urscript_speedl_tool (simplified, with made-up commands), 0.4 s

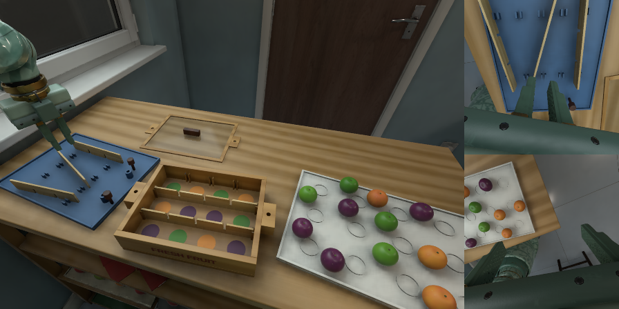R 530 152 124, 0 100 0, 90 0 -44, 110. L -400 327 420, 1 100 0, 61 -1 79, 19. Base. Head 26 41. Camera 455, 0 66 75, 100 0 0

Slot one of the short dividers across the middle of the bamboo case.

right: speedl(in_tool([0.000, 0.000, 0.000, 0.00, 0.00, 0.00]), a=5)
right: rq_move(0)
left: speedl(in_tool([0.083, -0.019, 0.127, -0.01, -0.01, 0.07]), a=5)
left: rq_move(211)
set_base([0.000, 0.000, 0.000])
set_head([0.00, 0.00])
